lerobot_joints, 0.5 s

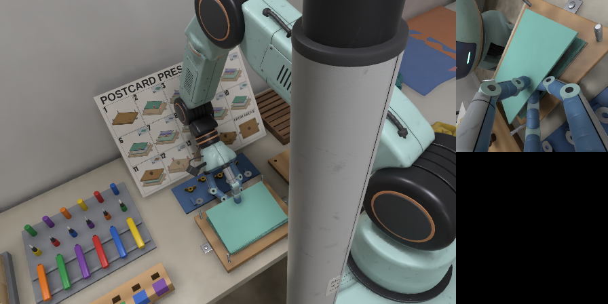R joints -18 57 95 9 69 6, 308 151 836, -71 -7 -70, 70 8 -71, 5, tips 0 -11 146, 7 7 146, -7 7 146. Torso joints 319. Base. Camera -150 318 1559, 63 -22 -75, -42 -90 -8
{"j1.pos": -18.5, "j2.pos": 57.3, "j3.pos": 94.8, "j4.pos": 8.8, "j5.pos": 68.8, "j6.pos": 6.2, "grip.pos": 4, "thumb_x.pos": 0.0, "thumb_y.pos": -11.2, "thumb_z.pos": 145.9, "index_x.pos": 7.2, "index_y.pos": 7.2, "index_z.pos": 146.2, "middle_x.pos": -7.4, "middle_y.pos": 7.1, "middle_z.pos": 146.4, "t1.pos": 318.7, "forward.pos": 0.0, "left.pos": 0.0, "turn_left.pos": 0.0}

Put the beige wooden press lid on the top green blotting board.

{"j1.pos": -18.6, "j2.pos": 57.3, "j3.pos": 94.4, "j4.pos": 8.5, "j5.pos": 69.2, "j6.pos": 6.9, "grip.pos": 15, "thumb_x.pos": 0.0, "thumb_y.pos": -19.2, "thumb_z.pos": 145.9, "index_x.pos": 17.2, "index_y.pos": 9.2, "index_z.pos": 146.2, "middle_x.pos": -16.3, "middle_y.pos": 9.0, "middle_z.pos": 146.4, "t1.pos": 318.7, "forward.pos": 0.1, "left.pos": 0.0, "turn_left.pos": 0.0}
